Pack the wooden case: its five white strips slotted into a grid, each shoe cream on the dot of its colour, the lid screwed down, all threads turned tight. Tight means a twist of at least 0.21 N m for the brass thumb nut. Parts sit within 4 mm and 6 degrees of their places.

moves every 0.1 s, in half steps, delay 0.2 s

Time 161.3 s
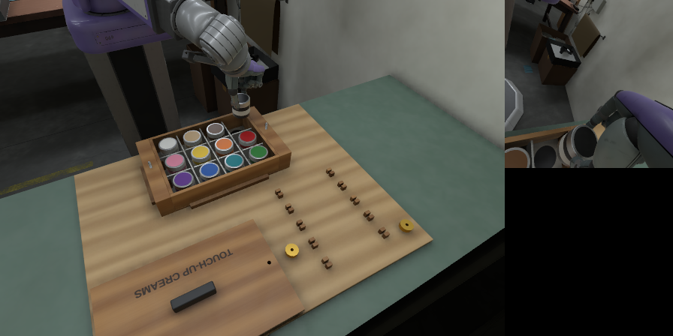C549 R491612406500600500533500594021t515517622i516574623m507532570r492528565l483531556e468559397

hold
R498498500
hold
R498502500
R498520500
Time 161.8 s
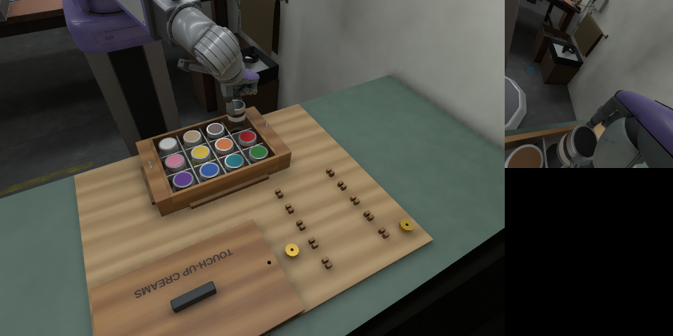C549 R490615406500600500533500594021t515517622i516574623m507532570r492528565l483531556e468561397

R498540498
R498554498
R498556498
R498538500
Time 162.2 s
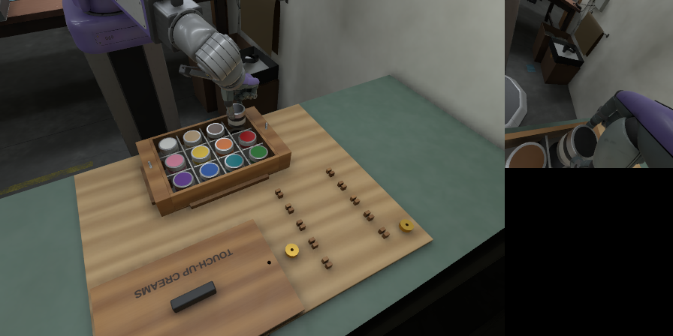C549 R490621405500600500533500594021t515517622i516574623m507532570r492528565l483531556e468568396

R498518500t501509499i501491499
R498508500t500503500i500497500
Rt500499500i500501500r500500501
Rr500500501
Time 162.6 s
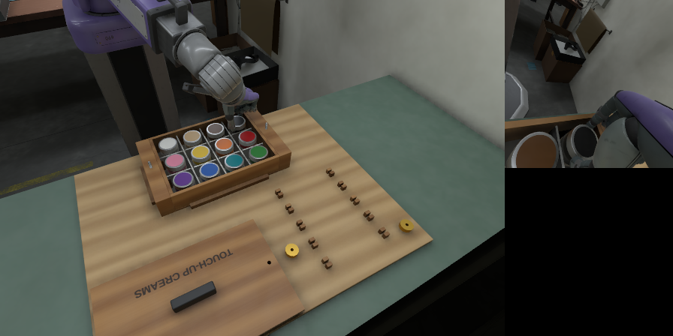C549 R490629405500600500533500594021t515517622i516574623m507532570r492528565l483531556e468573396

Rt500499500i500501500r500500499
Rt500499500i500501500r500500499
Rt500497500i500503500
Rt500496500i500504500
Rt500498500i500504500m500500504r500500503l500500502
R498500500t500499500
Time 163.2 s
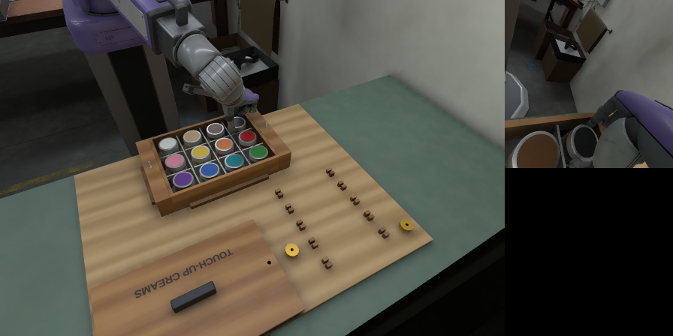C549 R490629406500600500533500594027t515513622i515579623m507532570r492528565l483531556e468573396

R498488500t500499500l500500502
R498466498l500500502
R495448489500512500500t500495500i500507499m499502505r499501504l500500506
R492438467500534500500t500492500i500510499m499503508r499502507l500501509
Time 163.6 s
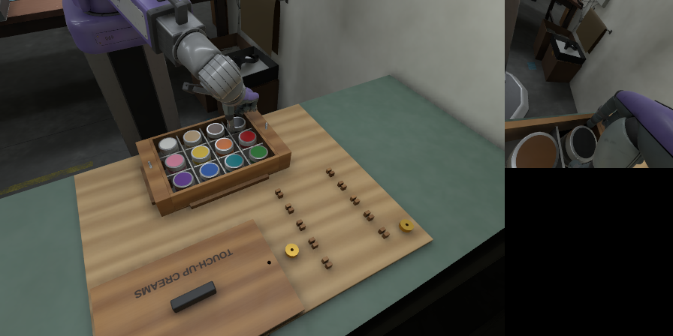C549 R490626405500600500533500594029t515512622i515581623m507532574r492528568l483531559e468570396

R490446449500552500500t500489500i500511498m499503509r499502505
R489472435500564500500t500489500i500510498m500502507r500502504l499501504
R488492429500570498500t500489500i500509498m500502505r500501503l500501502
R487500427500572498500t500491500i500508498l500501502
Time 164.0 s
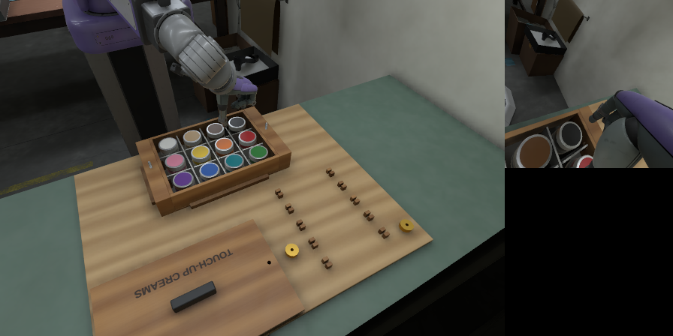C549 R488616396499600500563500577048t515501622i515593622m506535584r491531575l482532567e459562392

R488500429498572500500t500495500l500500504
R487500427498572500500r500500501l500500502
R485500427498572500500l500500502
R488502429498572498500
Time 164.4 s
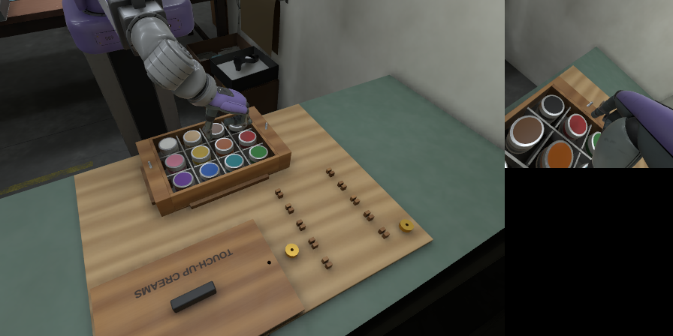C549 R486616380499600500594500534060t515493622i515600620m506536586r491531578l482532570e449562388

R488502429498572498500
R487500427498574500500
R487500427498574500500
R488500429498572500500
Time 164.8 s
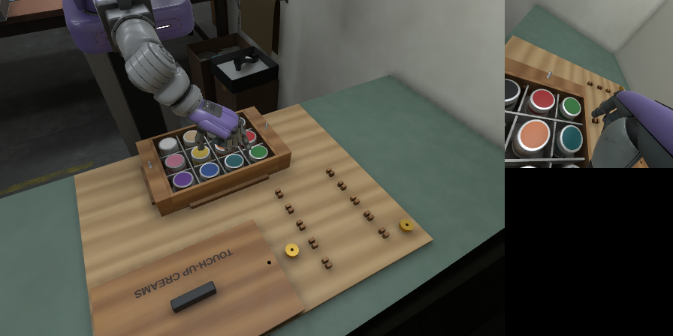C549 R483616364500600501598501480060t515493622i515601619m506536586r491531578l482532570e444562388

R488500429498572500500
R490500428498572500500
R490500428496572501500
R488500429496574501500
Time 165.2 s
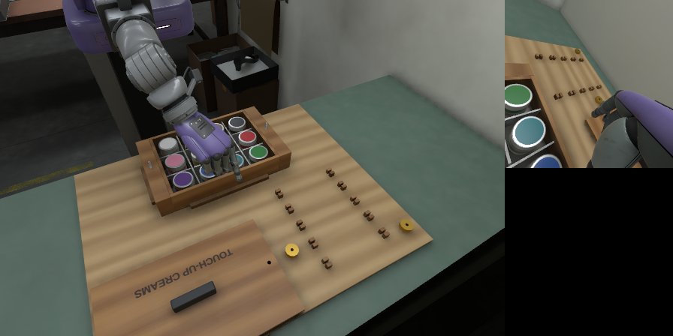C549 R481617349500600502574501433060t515493622i515601619m506536586r491531578l482532570e446562386

R488500429498572500500
R489500427498572500500
R489500427498574500500
R489500427498574502500
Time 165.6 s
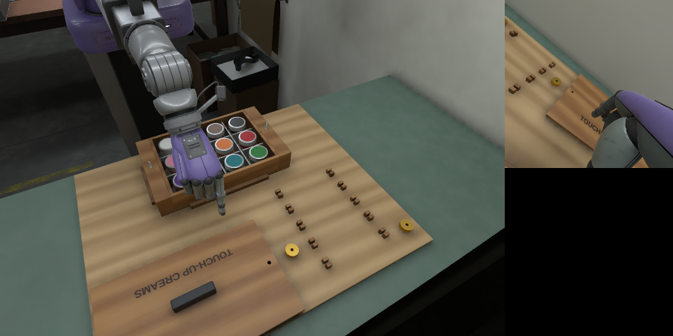C549 R479617333500600501530501404060t515493622i515601619m506536586r491531578l482532570e454562380

R490500428498572502500
R490498428498572502500
R487498427498574502500
R487500427498574502500
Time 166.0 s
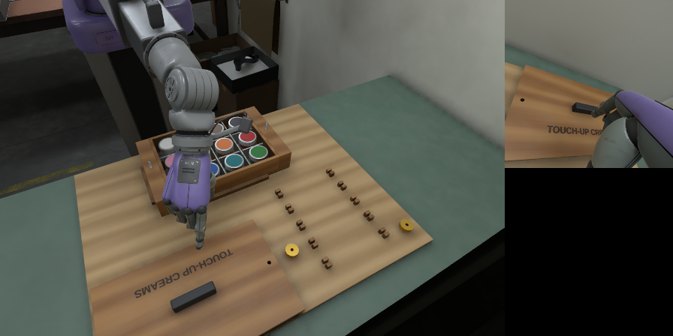C549 R476617318501600501476501403060t515493622i515601619m506536586r491531578l482532570e466563366

R487500427498572502500
R489500427498572502500
R488512431500568502500
R490534441500560502500
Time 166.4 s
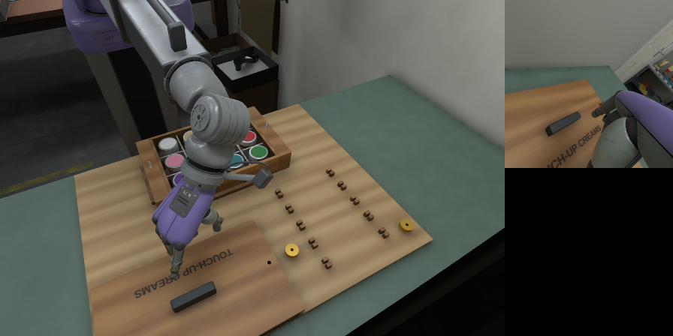C549 R474617302500600500429501429060t515493622i515601619m506536586r491531578l482532570e478564346

R492548457500544500500
R495550479500524500500
R497538495
R498518500
